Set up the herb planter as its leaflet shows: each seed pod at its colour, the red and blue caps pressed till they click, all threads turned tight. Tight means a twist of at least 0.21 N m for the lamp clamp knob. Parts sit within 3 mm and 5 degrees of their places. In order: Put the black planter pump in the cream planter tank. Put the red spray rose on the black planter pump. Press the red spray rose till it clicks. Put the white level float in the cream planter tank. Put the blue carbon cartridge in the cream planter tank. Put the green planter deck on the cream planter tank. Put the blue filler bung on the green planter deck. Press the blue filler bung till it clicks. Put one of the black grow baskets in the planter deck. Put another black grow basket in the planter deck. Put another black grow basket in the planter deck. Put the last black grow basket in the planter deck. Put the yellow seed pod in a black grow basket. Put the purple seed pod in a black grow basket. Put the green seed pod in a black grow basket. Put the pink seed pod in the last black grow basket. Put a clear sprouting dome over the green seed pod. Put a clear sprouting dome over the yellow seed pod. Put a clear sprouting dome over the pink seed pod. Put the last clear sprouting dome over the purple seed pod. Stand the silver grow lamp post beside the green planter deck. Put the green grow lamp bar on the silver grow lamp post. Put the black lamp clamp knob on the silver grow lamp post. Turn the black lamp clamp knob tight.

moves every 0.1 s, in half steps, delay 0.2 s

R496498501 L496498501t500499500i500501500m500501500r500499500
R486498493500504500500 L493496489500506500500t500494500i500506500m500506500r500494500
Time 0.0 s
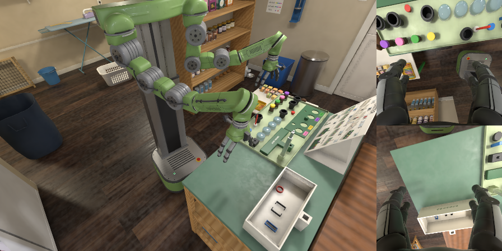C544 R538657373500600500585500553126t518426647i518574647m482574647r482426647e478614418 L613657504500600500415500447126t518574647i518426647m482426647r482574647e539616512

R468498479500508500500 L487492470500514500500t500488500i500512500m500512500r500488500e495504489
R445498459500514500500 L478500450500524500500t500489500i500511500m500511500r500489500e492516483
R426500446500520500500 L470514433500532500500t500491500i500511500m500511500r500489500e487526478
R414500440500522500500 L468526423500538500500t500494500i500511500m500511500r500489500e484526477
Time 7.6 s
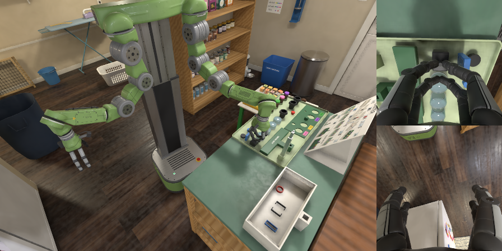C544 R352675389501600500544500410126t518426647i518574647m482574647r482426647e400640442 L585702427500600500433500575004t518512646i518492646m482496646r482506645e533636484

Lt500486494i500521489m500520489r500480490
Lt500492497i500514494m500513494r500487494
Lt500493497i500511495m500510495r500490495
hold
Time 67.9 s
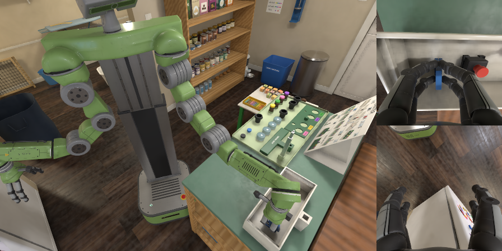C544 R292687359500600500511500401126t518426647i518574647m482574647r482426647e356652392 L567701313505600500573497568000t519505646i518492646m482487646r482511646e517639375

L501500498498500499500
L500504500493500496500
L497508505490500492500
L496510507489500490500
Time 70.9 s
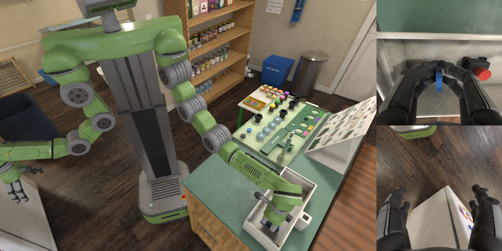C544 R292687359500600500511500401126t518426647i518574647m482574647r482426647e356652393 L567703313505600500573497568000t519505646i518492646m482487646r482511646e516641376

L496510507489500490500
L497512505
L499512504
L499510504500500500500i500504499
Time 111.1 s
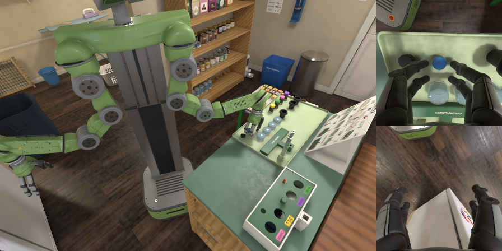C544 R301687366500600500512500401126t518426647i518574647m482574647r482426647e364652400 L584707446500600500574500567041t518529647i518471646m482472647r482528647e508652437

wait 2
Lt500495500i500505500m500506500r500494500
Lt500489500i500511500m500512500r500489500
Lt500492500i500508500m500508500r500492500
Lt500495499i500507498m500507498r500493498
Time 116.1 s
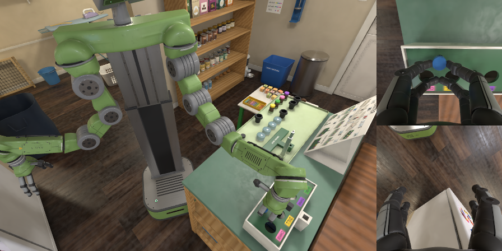C544 R301687366500600500512500401126t518426647i518574647m482574647r482426647e364652400 L562686317500600500574500567022t518519647i518481647m482494643r482507643e521635381

Lt500491497i500513496m500501500r500499500
hold
Li500512496
Lt500492497m500500499r500500499
hold
Lt500493497i500511496m500499500r500501500
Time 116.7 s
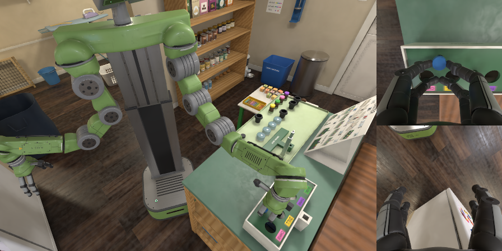C544 R301687366500600500512500401126t518426647i518574647m482574647r482426647e364652400 L562686317500600500575500567022t518519646i518481647m482492643r482508643e521635381

Lt500491497i500513496m500502500r500498500
L501498504t500488496i500517494m500505498r500495498
Lt500486495i500519492m500508496r500492496
Lt500487495i500518493m500506497r500494497
Lt500489496i500517494m500504499r500496499
L499498502t500490496i500516494m500503499r500497499
Li500515495m500502499r500498499
L500502502t500491497i500514495
L502510501i500513495m500501499r500499499
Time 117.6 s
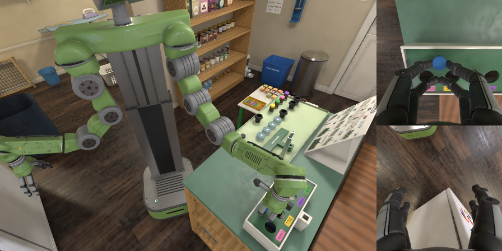C544 R301687366500600500512500401126t518426647i518574647m482574647r482426647e364652400 L562686317500600500575500566022t518519646i518481647m482494643r482507643e521635381

L502514501
L500510502i500514495m500502499r500498499
L499504502t500489496i500515495m500503499r500497499
Li500516494m500504498r500496498
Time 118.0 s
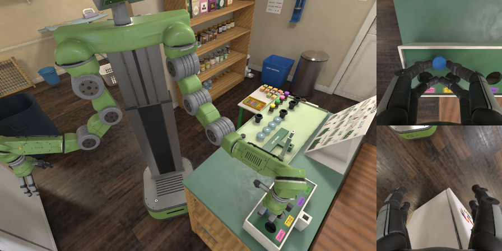C544 R301687366500600500512500401126t518426647i518574647m482574647r482426647e364652400 L562688317500600500575500567022t518519647i518481646m482493643r482507643e521636381

Lt500488496
hold
Lt500489496r500496499
Lt500494498i500508497m500502499r500498499
L500498502t500501500i500501500m500500501r500499500
Li500499500m500499500r500501500
Lt500502500i500499500m500498500r500502500
Lt500502500i500498500m500498500r500503500
Lt500503500i500498500m500497500r500503500
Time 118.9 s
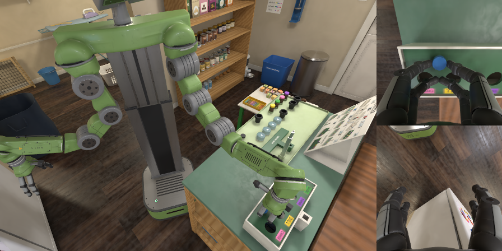C544 R301687366500600500512500401126t518426647i518574647m482574647r482426647e364652400 L562688317500600500575500567026t518521647i518479647m482492643r482508643e521636381

Lt500505500i500494500m500488502r500512502
Li500496500m500486503r500514503
Lm500487503r500512503
Lr500508502
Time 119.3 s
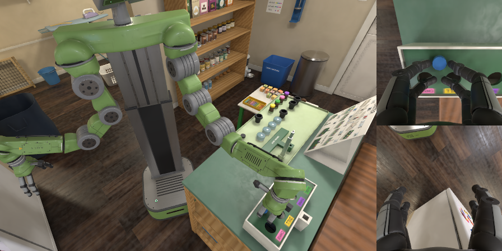C544 R301687366500600500512500401126t518426647i518574647m482574647r482426647e364652400 L562688317500600500575500567036t518526647i518474647m482480645r482520645e521636381

Lm500496501
hold
hold
Lm500499500
hold
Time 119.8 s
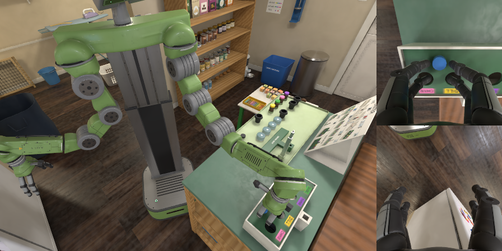C544 R301687366500600500512500401126t518426647i518574647m482574647r482426647e364652400 L562688317500600500575500567036t518526647i518474647m482474646r482525646e521636381

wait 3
L499480502t500494500i500505500m500505500r500496500
L497466505
L497474505t500494500i500505500m500505500r500496500
Lt500494500i500505500m500505500r500496500
Lt500494500i500505500m500505500r500496500
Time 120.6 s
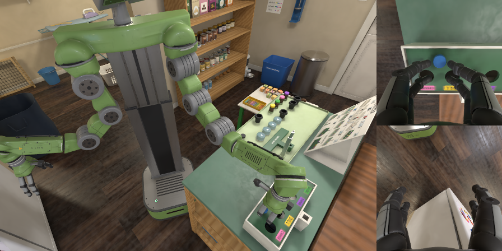C544 R301687366500600500512500401126t518426647i518574647m482574647r482426647e364652400 L562684318500600500575500567026t518520647i518479647m482479646r482522646e521635382

Lt500494500i500505500m500505500r500496500
Lt500494500i500506500m500505500r500496500
Lt500494500i500506500m500505500r500496500
Lt500494500i500506500m500505500r500496500
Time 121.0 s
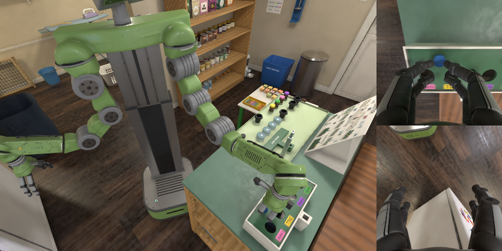C544 R301687366500600500512500401126t518426647i518574647m482574647r482426647e364652400 L562684318500600500575500567012t518513647i518484647m482485647r482517646e521635381

Lt500494500i500506500m500505500r500496500
Lt500495500i500506500m500505500r500496500
Li500506500m500505500r500496500
Lm500505500r500496500
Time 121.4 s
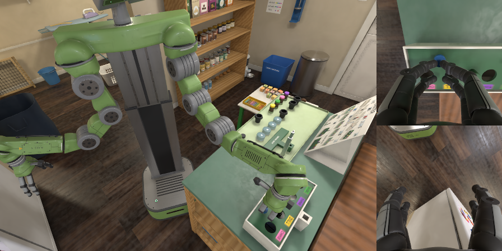C544 R301687366500600500512500401126t518426647i518574647m482574647r482426647e364652400 L562684318500600500575500567000t518506647i518491647m482490647r482513646e521635381

L500500502m500504500r500496500
L500512502r500496500
L500524502r500495500
L500528502t500497498i500505498m500503499r500498499
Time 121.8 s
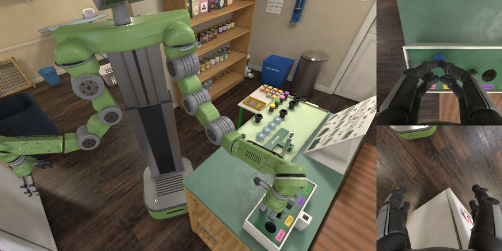C544 R301687366500600500512500401126t518426647i518574647m482574647r482426647e364652400 L562684317500600500575500567000t518506648i518493648m482494647r482509647e521635381

L500532502t500488494i500519491m500517492r500485493
L500530502t500474484i500536476m500534476r500468478
Lt500466475i500546461m500544461r500457464
hold
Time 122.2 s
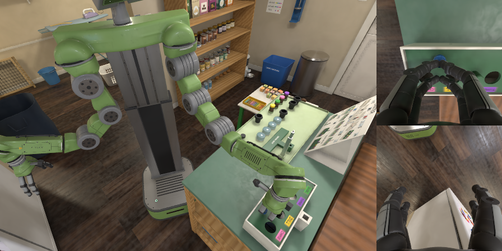C544 R301687366501600500512500401126t518426647i518574647m482574647r482426647e364652400 L562687317500600500575500567000t519505647i518494647m482496647r482507646e521635381

Li500545463m500542464r500458466
L501516506t500468478i500544464m500541465r500459467
L501498506t500480487i500531478m500529479r500471480
L502474510t500506498i500501496m500499496r500500496
L507450531t500523501i500477500m500475501r500522501
